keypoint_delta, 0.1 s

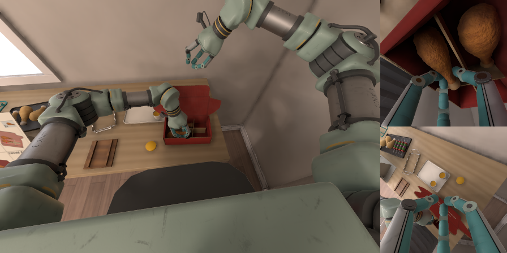R 13 303 519, -53 82 21, 84 50 19, 11, tips 0 -21 147, 9 5 147, -8 5 147. L -32 577 335, 23 96 -18, 3 18 98, 11, tips 0 27 147, 6 -5 146, -5 -3 145. Base. Head -8 56. Camera 632, 0 83 56, 100 0 0

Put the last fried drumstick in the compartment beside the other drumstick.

R500500500504502501496498499i500500500m500500500 L500500500500499495500500505t500505500i504500501m495497502 B500500500 E501500
